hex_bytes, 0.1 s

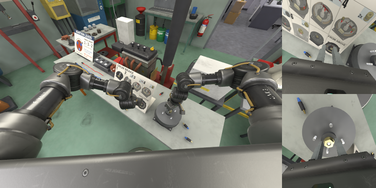R 218 638 316, 0 100 0, -87 0 -49, 38. L -31 597 390, 20 76 62, 95 0 -31, 22. Base. Camera 783, 0 81 59, 100 0 0

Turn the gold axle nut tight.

8008008007FB7FF575A72800800800800800800CCB800800800
